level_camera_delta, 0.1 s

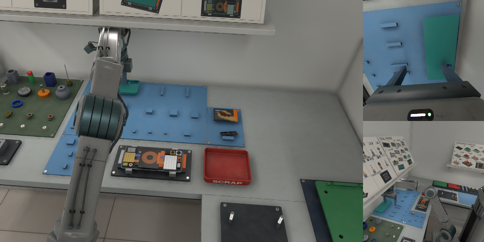R -190 629 846, 0 100 0, 7 0 100, 91. Base. Camera 666, 2 67 74, 100 -3 0

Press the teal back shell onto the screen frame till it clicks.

R482500532500500500500 B500500500
